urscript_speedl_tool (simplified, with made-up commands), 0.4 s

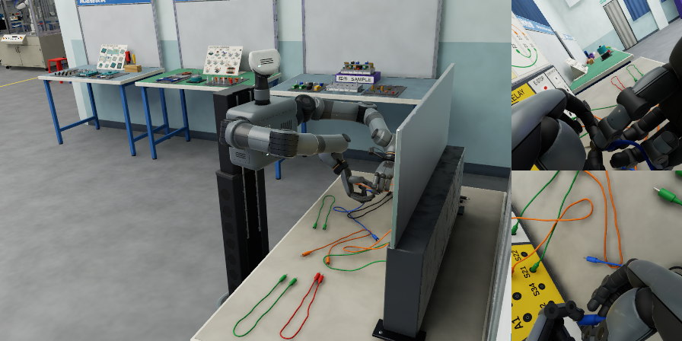R 386 778 1589, 89 12 -43, -27 91 -32, 17, tips 17 30 123, 25 64 124, 6 63 125, -13 40 67. L 400 783 1569, -25 93 -27, 35 35 87, 0, tips 16 -34 107, 25 -56 108, 6 -45 64, -14 -43 56. Base. Camera 921, -2 39 92, 100 6 0

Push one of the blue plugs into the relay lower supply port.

right: speedl(in_tool([0.000, 0.000, 0.000, 0.00, 0.00, 0.00]), a=5)
right: rq_move(243)
right: set_thumb([0.000, 0.006, 0.000])
right: set_index([-0.002, -0.016, 0.000])
right: set_middle([0.000, -0.016, 0.000])
right: set_ring([0.000, 0.000, 0.000])
left: speedl(in_tool([0.000, 0.000, 0.000, 0.00, 0.00, 0.00]), a=5)
left: rq_move(255)
left: set_thumb([0.003, -0.001, -0.002])
left: set_index([0.000, 0.000, 0.000])
left: set_middle([0.000, 0.000, 0.000])
left: set_ring([0.000, 0.000, 0.000])
set_base([0.000, 0.000, 0.000])
